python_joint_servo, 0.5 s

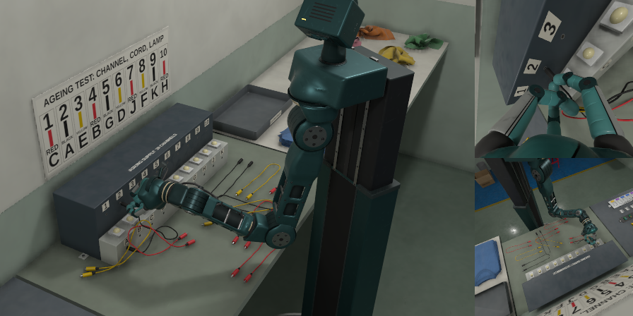R joints 26 4 118 -52 -46 -139, 462 -322 933, 38 -66 -64, -32 56 -77, 14, tips 0 29 105, 7 4 149, -8 4 149. Torso joints 617. Base. Camera 974 1042 2009, -46 -71 -53, -85 53 3
arm.servo_j([0.445, 0.077, 2.068, -0.904, -0.808, -2.418])
arm.gripper.move(0.014)
arm.move_thumb(0.000, 0.029, 0.105)
arm.move_index(0.007, 0.004, 0.149)
arm.move_middle(-0.008, 0.004, 0.149)
torso.move(0.617)
base.move(0.000, 0.000, 0.000)

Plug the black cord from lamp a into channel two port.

arm.servo_j([0.479, 0.118, 2.025, -0.854, -0.784, -2.460])
arm.gripper.move(0.015)
arm.move_index(-0.009, -0.005, 0.138)
arm.move_middle(0.008, -0.005, 0.137)
base.move(0.000, 0.000, 0.001)
